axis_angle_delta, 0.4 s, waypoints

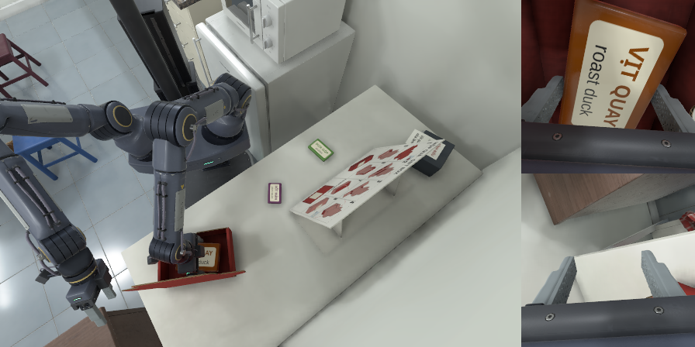R 611 -244 171, 62 -2 -78, -78 -7 -62, 70. L 514 -17 32, 0 10 -100, -100 8 0, 94. Base. Camera 670 210 920, -41 3 -91, 21 97 -6

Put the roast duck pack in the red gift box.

right position: 0.0 0.0 0.0; rotation: 0.60 -0.04 -0.80 0.8
left position: 0.0 0.0 -1.3; rotation: -0.26 -0.32 0.91 0.8; gripper: 10.4
base: 0.0 0.0 0.0
